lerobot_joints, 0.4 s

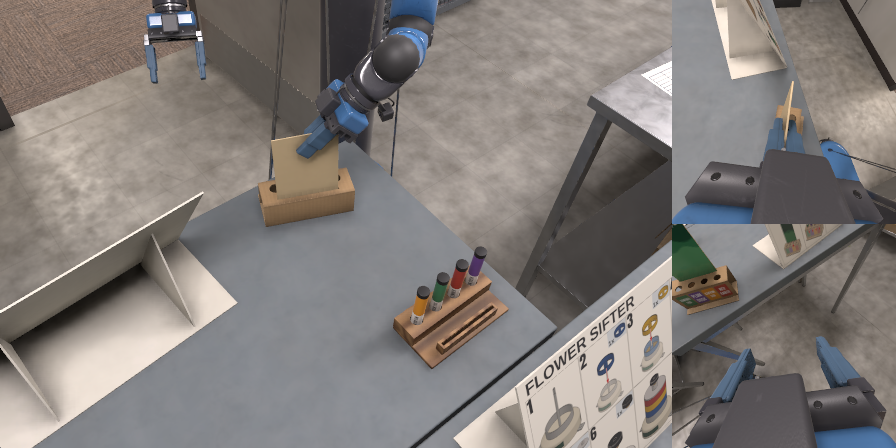R joints 17 -25 136 33 -79 -46, 395 -189 1042, 60 37 -70, 53 -85 0, 88. L joints 11 5 117 38 -98 -49, 525 160 1088, 42 -54 -73, -79 -61 0, 6. Torso joints 804. Base. Camera 1242 495 1853, -59 -22 -78, -38 92 2
{"right_j1.pos": 17.4, "right_j2.pos": -25.4, "right_j3.pos": 135.7, "right_j4.pos": 33.1, "right_j5.pos": -78.9, "right_j6.pos": -46.4, "right_grip.pos": 93, "left_j1.pos": 10.5, "left_j2.pos": 5.4, "left_j3.pos": 117.4, "left_j4.pos": 38.1, "left_j5.pos": -97.6, "left_j6.pos": -49.2, "left_grip.pos": 7, "t1.pos": 803.9, "forward.pos": 0.0, "left.pos": 0.0, "turn_left.pos": 0.0}

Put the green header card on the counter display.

{"right_j1.pos": 17.4, "right_j2.pos": -25.4, "right_j3.pos": 135.7, "right_j4.pos": 33.1, "right_j5.pos": -78.9, "right_j6.pos": -46.4, "right_grip.pos": 93, "left_j1.pos": 11.5, "left_j2.pos": 4.5, "left_j3.pos": 117.1, "left_j4.pos": 39.3, "left_j5.pos": -96.7, "left_j6.pos": -50.2, "left_grip.pos": 6, "t1.pos": 803.9, "forward.pos": 0.0, "left.pos": 0.0, "turn_left.pos": 0.0}
